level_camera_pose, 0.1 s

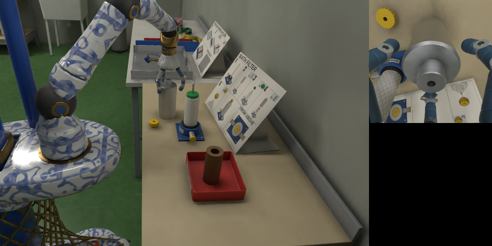R -39 543 1146, 0 100 0, 60 0 80, 95, tips 0 -56 147, 48 28 147, -48 28 146. Base. Camera 691, 3 54 84, 100 -6 0
R490636537500600500560500580095t500500500i500500500m500500500 B500500500

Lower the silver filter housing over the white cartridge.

R490638537501600500560499580096
